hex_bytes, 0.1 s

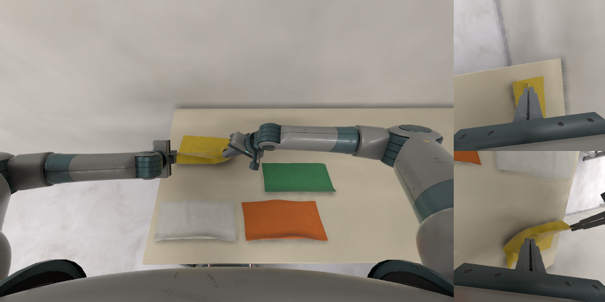R -3 658 439, -52 80 28, -81 -57 11, 2. L -226 662 448, 0 75 66, 0 -66 75, 2. Base. Head 0 55. Camera 1560, 0 82 57, 100 0 0

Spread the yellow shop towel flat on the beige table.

8937A683E7FA81C7DDFFF8087498037E17FF800FFB800800800800800
